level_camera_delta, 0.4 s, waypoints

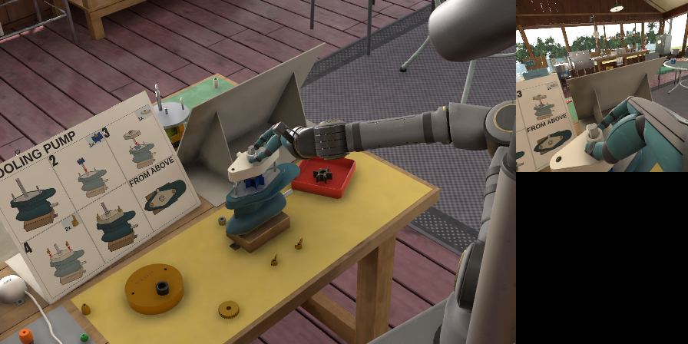R -59 795 1117, -80 60 4, 4 -1 100, 11, tips 13 22 104, 13 53 105, 6 38 52. Base. Camera 1013, -4 60 80, 100 6 0

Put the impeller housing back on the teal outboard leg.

R500545501500500499489t501513497i502489496m500500500
